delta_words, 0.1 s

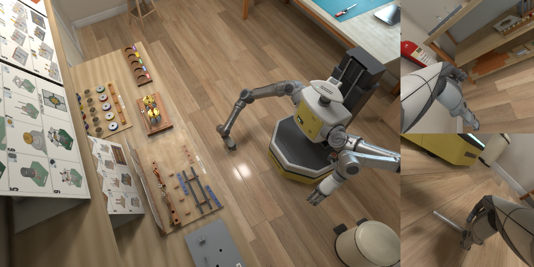R 107 2028 1065, -1 100 0, 66 0 -75, 12, tips 16 31 122, 18 71 124, 7 47 80, -11 44 71. L 494 1326 420, 0 100 0, 77 0 64, 104, tips 9 10 133, 25 -112 135, 6 -113 136, -11 -113 131. Base. Camera 2061, -7 85 52, 100 8 0

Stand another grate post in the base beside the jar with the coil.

R right 0 tipaway 0 open 1t500500500i500500500m500500500r500500500 L right 0 close 1t500499501i500500500m501501499r500500500 B500500500
